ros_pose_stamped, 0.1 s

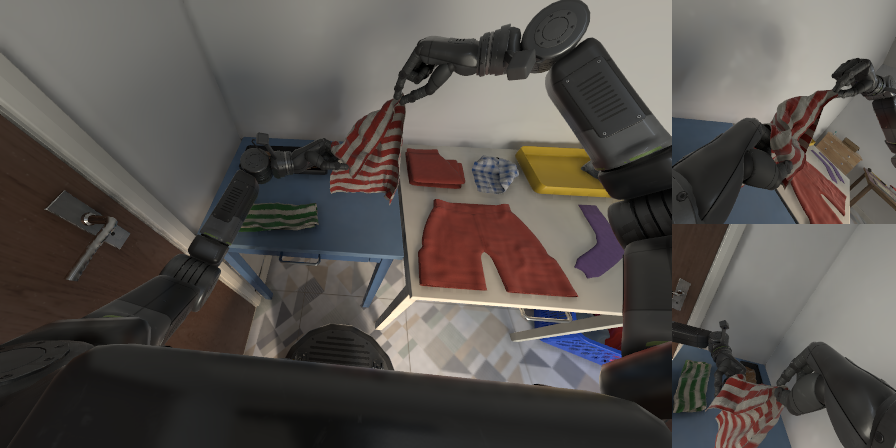R 562 -85 1130, 11 51 -86, 39 77 51, 0, tips 14 38 123, 17 52 124, 7 45 62, -11 43 55, -22 42 51. L 522 22 974, -32 -93 -19, -92 35 -18, 0, tips 15 -43 122, 17 -53 124, 7 -45 62, -10 -43 56, -22 -42 51. Base. Head 5 55. Camera 83 6 1373, 54 5 -84, 9 -100 0
right_pose: {position: {x: 0.5623, y: -0.0852, z: 1.1300}, orientation: {x: 0.206, y: 0.941, z: 0.269, w: 0.002}}
right_gripper: {position: 0.0000}
right_thumb: {thumb_x: 0.0139, thumb_y: 0.0382, thumb_z: 0.1234}
right_index: {index_x: 0.0167, index_y: 0.0522, index_z: 0.1242}
right_middle: {middle_x: 0.0067, middle_y: 0.0451, middle_z: 0.0624}
right_ring: {ring_x: -0.0105, ring_y: 0.0435, ring_z: 0.0552}
right_little: {little_x: -0.0221, little_y: 0.0419, little_z: 0.0507}
left_pose: {position: {x: 0.5218, y: 0.0217, z: 0.9737}, orientation: {x: 0.388, y: -0.667, z: 0.415, w: 0.481}}
left_gripper: {position: 0.0000}
left_thumb: {thumb_x: 0.0150, thumb_y: -0.0429, thumb_z: 0.1220}
left_index: {index_x: 0.0169, index_y: -0.0531, index_z: 0.1239}
left_middle: {middle_x: 0.0065, middle_y: -0.0451, middle_z: 0.0624}
left_ring: {ring_x: -0.0097, ring_y: -0.0430, ring_z: 0.0558}
left_little: {little_x: -0.0217, little_y: -0.0416, little_z: 0.0508}
base: {forward: 0.0000, left: 0.0000, turn_left: 0.000}
head: {pan: 0.087, tilt: 0.958}

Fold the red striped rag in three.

right_pose: {position: {x: 0.5623, y: -0.0900, z: 1.1278}, orientation: {x: 0.206, y: 0.942, z: 0.265, w: 0.017}}
right_thumb: {thumb_x: 0.0166, thumb_y: 0.0529, thumb_z: 0.1178}
right_index: {index_x: 0.0186, index_y: 0.0398, index_z: 0.1189}
right_middle: {middle_x: 0.0060, middle_y: 0.0451, middle_z: 0.0621}
right_ring: {ring_x: -0.0107, ring_y: 0.0437, ring_z: 0.0550}
right_little: {little_x: -0.0222, little_y: 0.0416, little_z: 0.0512}
left_pose: {position: {x: 0.5215, y: 0.0310, z: 0.9834}, orientation: {x: 0.372, y: -0.722, z: 0.383, w: 0.441}}
left_thumb: {thumb_x: 0.0196, thumb_y: -0.0704, thumb_z: 0.1070}
left_index: {index_x: 0.0228, index_y: -0.0241, index_z: 0.1070}
left_middle: {middle_x: 0.0064, middle_y: -0.0448, middle_z: 0.0631}
left_ring: {ring_x: -0.0102, ring_y: -0.0426, ring_z: 0.0560}
left_little: {little_x: -0.0212, little_y: -0.0411, little_z: 0.0511}
